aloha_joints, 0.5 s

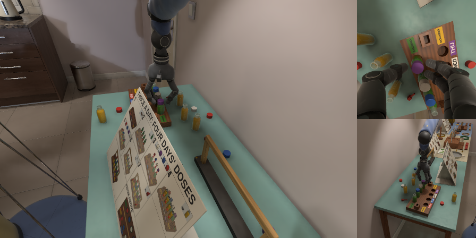R joints 98 28 -117 106 -66 1 30, 718 -105 107, 0 0 -100, -72 70 0, 41, tips 0 -33 176, 15 32 178, -15 31 177. Torso joints 759. Camera 337 -680 543, 51 59 -62, 79 -62 6
[1.712, 0.491, -2.035, 1.842, -1.156, 0.015, 0.524, 0.27, 0.000, -0.033, 0.176, 0.015, 0.032, 0.178, -0.015, 0.031, 0.177, 0.759]

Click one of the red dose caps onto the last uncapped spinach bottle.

[1.746, 0.480, -2.023, 1.883, -1.172, 0.036, 0.584, 0.29, 0.000, -0.034, 0.177, 0.015, 0.033, 0.178, -0.015, 0.033, 0.178, 0.757]
